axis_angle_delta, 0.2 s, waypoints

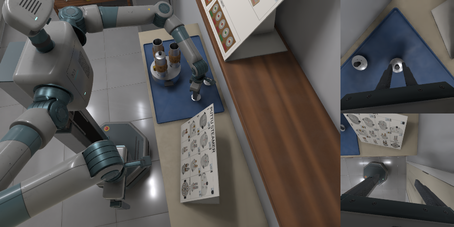R 370 -476 474, 0 0 -100, 0 -100 0, 128. L 655 122 35, 0 1 -100, -42 -91 -1, 34. Base. Camera 531 -618 1209, -3 47 -88, 100 -1 -4

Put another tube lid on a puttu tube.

right position: 0.0 0.0 0.0
left position: 0.0 -0.1 -0.1; gripper: 0.7
base: 0.0 0.0 0.0
